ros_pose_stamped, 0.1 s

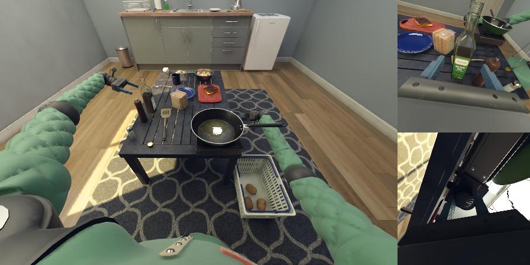R 916 -69 45, -26 97 0, -68 -18 71, 40. L 891 646 194, 8 -94 -33, -100 -9 0, 86. Camera 131 12 655, 68 15 -71, 21 -98 -1
right_pose: {position: {x: 0.9158, y: -0.0694, z: 0.0446}, orientation: {x: -0.352, y: 0.613, z: 0.683, w: 0.183}}
right_gripper: {position: 0.0396}
left_pose: {position: {x: 0.8914, y: 0.6462, z: 0.1940}, orientation: {x: 0.601, y: -0.550, z: 0.428, w: 0.391}}
left_gripper: {position: 0.0855}

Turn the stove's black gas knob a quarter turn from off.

right_pose: {position: {x: 0.9161, y: -0.0692, z: 0.0460}, orientation: {x: -0.351, y: 0.613, z: 0.684, w: 0.184}}
right_gripper: {position: 0.0297}
left_pose: {position: {x: 0.8913, y: 0.6462, z: 0.1939}, orientation: {x: 0.601, y: -0.550, z: 0.428, w: 0.391}}
